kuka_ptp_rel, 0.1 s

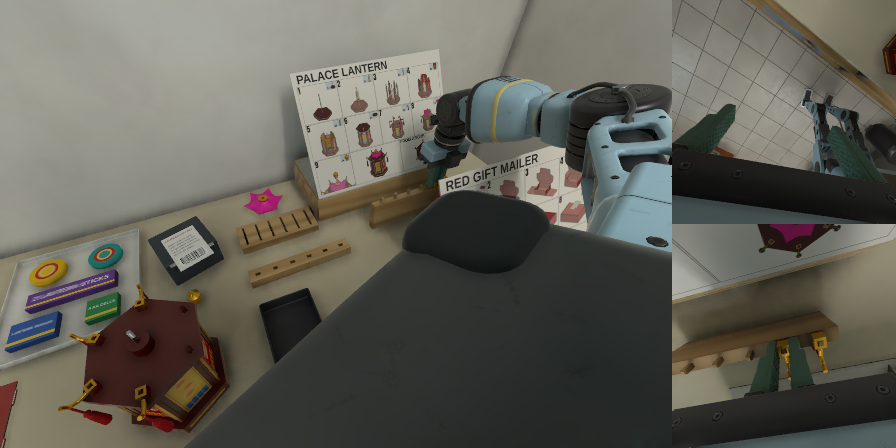R joints 94 79 -99 61 99 -68 1, 398 -702 880, 4 -2 -100, -36 -93 0, 13. L joints 130 90 -82 132 -69 112 -134, 280 403 1147, 0 0 -100, 0 -100 0, 110. Torso joints 474. Base. Head -45 46. Camera 124 -57 1395, 49 -49 -72, -71 -71 0

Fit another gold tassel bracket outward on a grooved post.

R: PTP_REL {A1 0.65, A2 0.50, A3 0.41, A4 0.65, A5 -0.54, A6 -0.87, A7 0.28}
R: GRIP(9.7)
L: PTP_REL {A1 0.01, A2 0.06, A3 0.01, A4 0.03, A5 0.00, A6 0.01, A7 -0.03}
